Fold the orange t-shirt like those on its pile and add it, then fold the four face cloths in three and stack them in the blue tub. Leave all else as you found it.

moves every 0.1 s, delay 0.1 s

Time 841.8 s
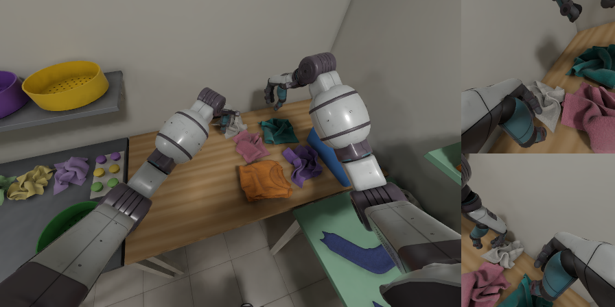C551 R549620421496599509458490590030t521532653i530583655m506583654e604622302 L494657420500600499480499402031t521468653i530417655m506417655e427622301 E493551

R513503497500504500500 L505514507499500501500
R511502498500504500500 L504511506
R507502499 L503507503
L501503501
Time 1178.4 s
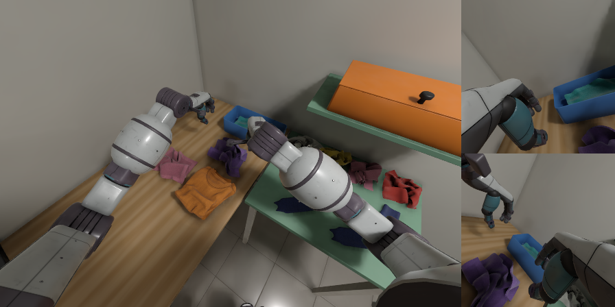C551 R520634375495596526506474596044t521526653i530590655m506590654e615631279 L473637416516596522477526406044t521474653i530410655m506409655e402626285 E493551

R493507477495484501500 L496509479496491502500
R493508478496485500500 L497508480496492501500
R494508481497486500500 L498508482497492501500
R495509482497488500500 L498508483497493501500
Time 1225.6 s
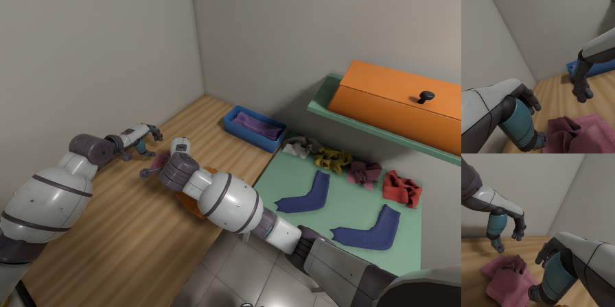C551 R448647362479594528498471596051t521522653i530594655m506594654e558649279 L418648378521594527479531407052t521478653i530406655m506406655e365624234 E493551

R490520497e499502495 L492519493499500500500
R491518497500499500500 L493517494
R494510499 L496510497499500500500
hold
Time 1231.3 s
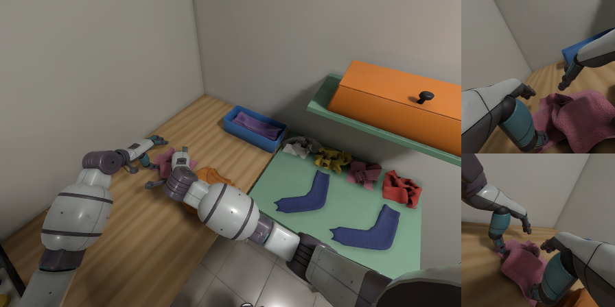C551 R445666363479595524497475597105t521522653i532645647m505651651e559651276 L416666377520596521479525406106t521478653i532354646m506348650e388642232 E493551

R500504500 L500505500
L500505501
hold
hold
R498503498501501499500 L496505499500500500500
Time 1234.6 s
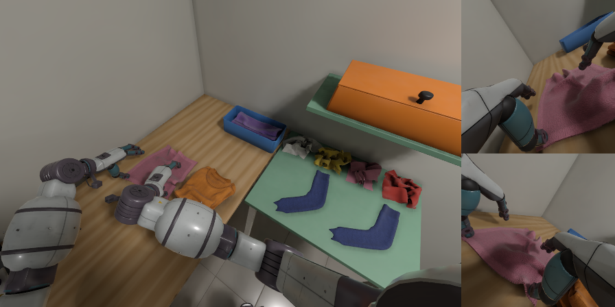C551 R434666345500598522521479595103t521525653i532646646m505651651e534651271 L388667364510598520469522407104t521475653i532354646m506348650e384641221 E493551

R498502497500501500500e500499504 L499504498500501500500
R497502494499501500500e500497508 L498504496499502501500
R495503490498502499500e499495511 L497504494498503501500
R494503487497503499500e497493514 L496504492498504501500
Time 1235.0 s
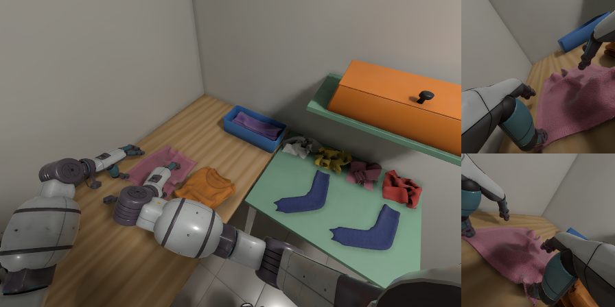C551 R433666342500598521523480595103t521525653i532646646m505651651e534650274 L388667362509598518467520408102t521474653i532354646m506348650e383640221 E493551

R493503486497503500500e496493515 L497504491497505500500
R494503486497503500500e496493514 L497504492497505500500
R496503488497503499500e496494512 L497504493498504501500
R497503491497502499500e496495508 L498504495498502501500
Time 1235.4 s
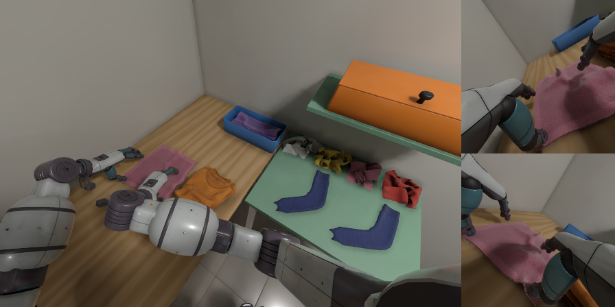C551 R431667336501599517527484595102t521526653i532646646m505651651e533647280 L387667359509599514461516409102t521474653i532354646m506348650e379638220 E493551

R498502495e498498504 L499504497499501500500
Re499499502
hold
L499504499
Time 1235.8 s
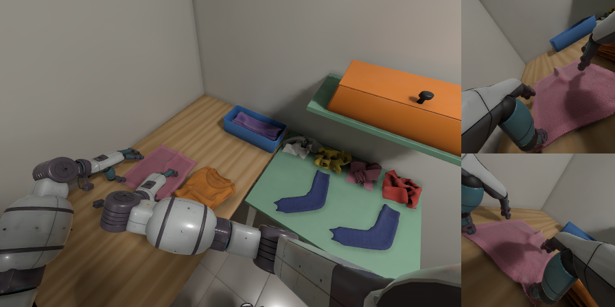C551 R431667335501599515528485595103t521525653i532646646m505651651e532646281 L387667358509599513460515410102t521474653i532354646m506348650e379637220 E493551

Li499509504m500512503
Li499512506m500519506
Li499517507m499519505
Li500516505m499519503
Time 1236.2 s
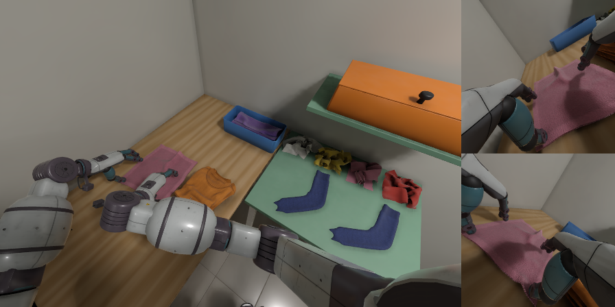C551 R431667335501599515528485595103t521525653i532646646m505651651e532646281 L387667358509599513460515410087t521474653i531367652m506365655e379637220 E493551

Li500515504m500519502
Li500511502m500519501
Li499510502m500519500
Li499510501m500518499
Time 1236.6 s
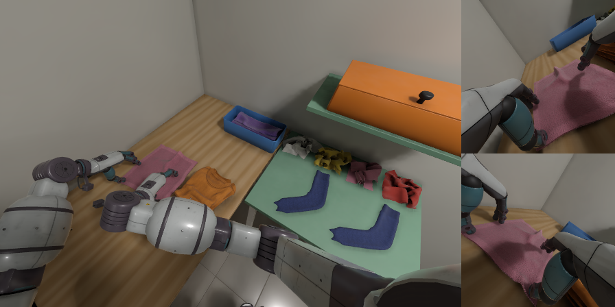C551 R431667335501599515528485595103t521525653i532646646m505651651e532646281 L387667358509599513460515410067t521474653i531385657m505389657e379637220 E493551

Lm501516498
Lm501510498
Li500504500
Li500504499
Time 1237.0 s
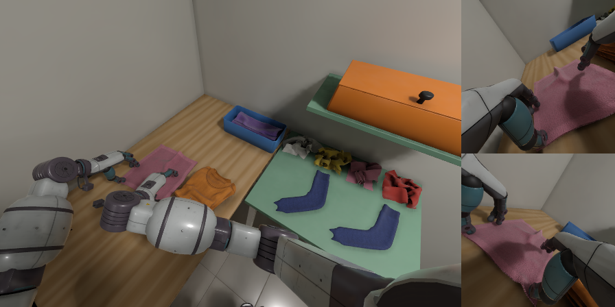C551 R431667335501599515528485595103t521525653i532646646m505651651e532646281 L387667358509599513460515410054t521474653i530394657m506405655e379637220 E493551

Li500504500
Ri499491504m500489503 Li500504499
Ri499487506m500481506 Li500505499
Ri499483507m500481505
Ri500485505m499481503 Li500505499
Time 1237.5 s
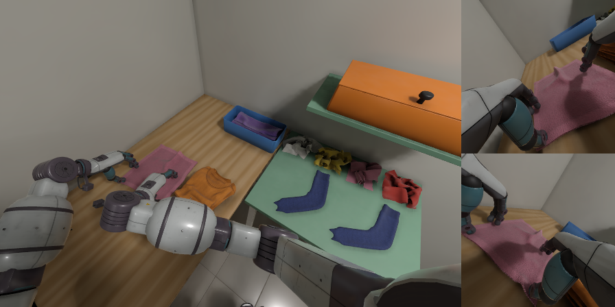C551 R431667335501599515528485595089t521525653i531633652m506637655e532646281 L387667358509599513460515410051t521474653i530400656m506405655e379637220 E493551

Ri500489503m500481502 Li500505499
Rm500481501 Li500504499
Ri500501500m500481500
Rm500482499
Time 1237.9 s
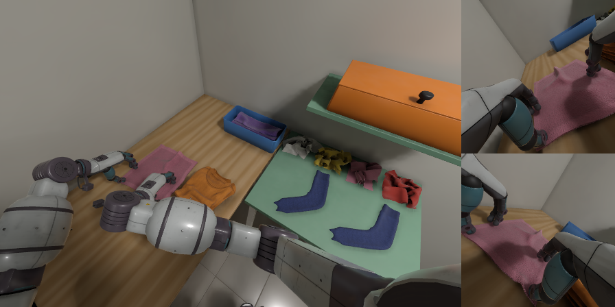C551 R431667335501599515528485595069t521524653i530615658m505614658e532646281 L387667358509599513460515410048t521474653i530406655m506405655e379637220 E493551

Rm500485498
Ri500501499m501490497
hold
hold
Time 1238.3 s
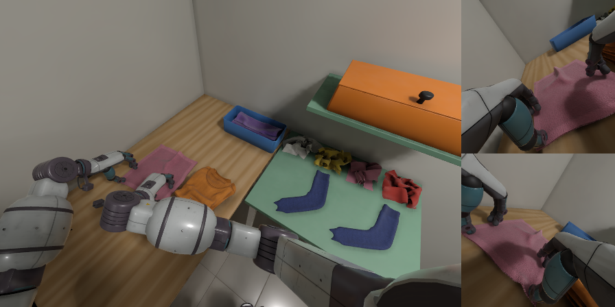C551 R431667335501599515528485595061t521524653i530617657m506595655e532646281 L387667358509599513460515410048t521474653i530406655m506405655e379637220 E493551

Ri500509497m500499500
Ri500507497 Lt501506501
R500503500499501500500i500503497e500499503 L500504500499501501500
R500503501498502500500i500499497e500497507 L500505500498501501500t501507501
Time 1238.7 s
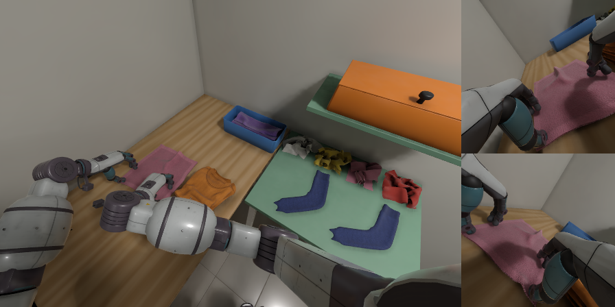C551 R431667335501599515528486595060t521524653i530617657m506594654e532646282 L387667358508599512460515410048t521474653i530406655m506405655e378637221 E493551

R501504502496503500500e499496508 L501506501497501502500t501508501
R501504502495504500500i500497499e498495508 L501506501496502503500t501508501
R501505502494504500500i500494500e498495508 L502507501496502503500t501509501
R501505502495503500500i500491500e498496508 L501507501496502503500
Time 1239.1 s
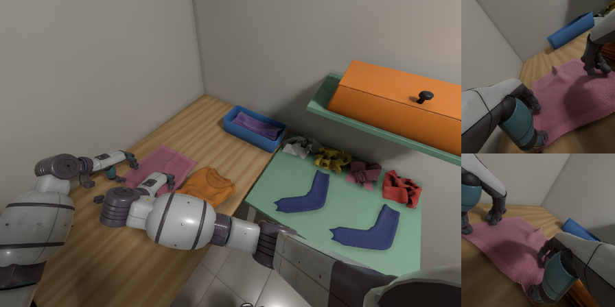C551 R431667336501600508532492594059t521524653i530614655m506594654e531644285 L387668359505600507457509410050t521476653i530406655m506405655e376635224 E493551

R501504501496503500500i500489500e500496508 L501508501496502503500t500508501
R501504501497502500500i500489500e500496507 L501507501497502502500
Ri500489500e501497505 Lt500508501
Rt501504500i500497500m500498500 Lt500507500
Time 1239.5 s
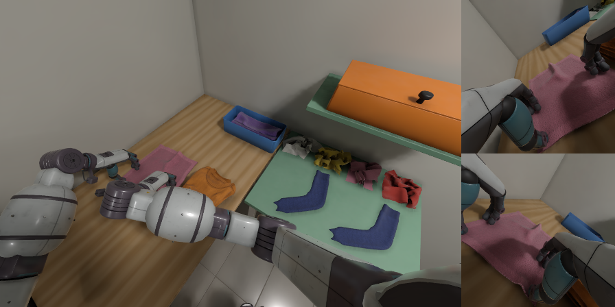C551 R431668336500600503536498593053t521523653i530601655m506594654e531642288 L388668359501600502455502411052t521478654i530406655m506406655e375634227 E493551

R500503500500500499500t501517497i500492499m500493499
Rt502527494i500487498m500490498
Rt501519496i500489498 Lt501506500
Rt501506500i500494500m500494500
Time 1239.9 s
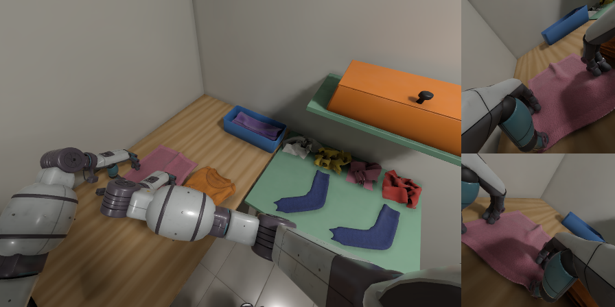C551 R432668336501600502536498593024t522543649i530589653m506586653e531642288 L388668359501600502455502411053t521479653i530406655m506406655e375634227 E493551

Rt500497502m500496501
Rt499495502i500501501m500498501 Lm499500500
Rt499496502i500501501m500498501 Lt500504501
Rt499496502
